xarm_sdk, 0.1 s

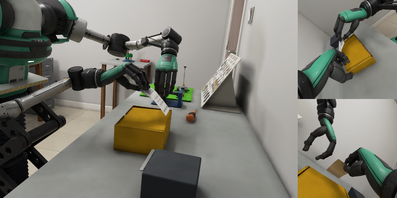R 529 -14 177, 86 2 -50, 50 10 86, 0, tips 16 42 123, 21 54 124, 3 52 124, -13 51 121, -28 52 110. L 556 110 144, 1 -1 -100, -6 100 -1, 34, tips 15 -22 124, 21 -71 126, 4 -71 125, -12 -72 122, -27 -74 109. Base. Camera 714 -755 344, -22 94 -26, 97 24 8
right.set_servo_cartesian([528.5, -13.8, 176.7, 120.3, 4.4, 94.0])
right.set_gripper_position(0)
right.move_thumb(15.5, 42.2, 123.4)
right.move_index(21.1, 54.3, 124.3)
right.move_middle(3.3, 52.5, 124.1)
right.move_ring(-12.5, 51.2, 120.6)
right.move_little(-27.5, 51.8, 109.5)
left.set_servo_cartesian([555.5, 109.6, 144.0, -179.6, 0.4, -176.6])
left.set_gripper_position(299)
left.move_thumb(15.2, -22.4, 124.1)
left.move_index(21.1, -71.1, 125.5)
left.move_middle(3.8, -71.2, 125.1)
left.move_ring(-12.3, -72.0, 121.8)
left.move_little(-27.4, -74.4, 108.9)
base.move(0.0, 0.0, 0.0)

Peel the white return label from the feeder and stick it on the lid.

right.set_servo_cartesian([528.6, -14.2, 176.7, 120.3, 4.4, 94.0])
right.move_thumb(16.3, 49.1, 121.0)
right.move_index(20.3, 50.7, 123.1)
right.move_middle(3.9, 48.2, 121.8)
right.move_little(-27.6, 52.2, 109.5)
left.set_servo_cartesian([555.6, 109.5, 143.6, -179.8, 0.3, -176.3])
left.set_gripper_position(302)
left.move_thumb(15.1, -21.7, 124.3)
left.move_index(21.2, -71.6, 124.8)
left.move_middle(3.8, -71.1, 125.2)
left.move_ring(-12.4, -72.6, 121.8)
left.move_little(-27.4, -74.2, 108.9)
base.move(0.0, -0.1, 0.0)
